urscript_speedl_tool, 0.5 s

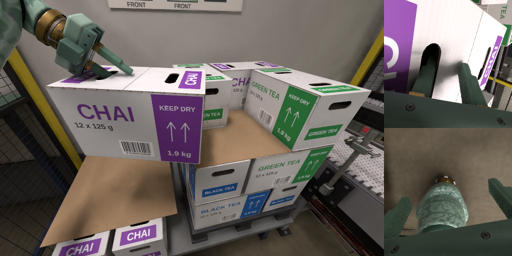R 449 247 -157, -1 100 0, 54 0 -84, 110. L -169 91 368, 73 67 14, 68 -73 -9, 33. Base. Head 17 33. Camera 838, 0 55 84, 100 0 0

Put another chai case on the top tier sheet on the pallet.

speedl(in_tool([0.000, 0.000, 0.000, 0.00, 0.00, 0.00]), a=5) # right
rq_move(0) # right
speedl(in_tool([-0.009, 0.159, 0.170, 0.03, 0.19, -0.17]), a=5) # left
rq_move(188) # left
set_base([0.000, 0.000, 0.000])
set_head([0.00, 0.00])
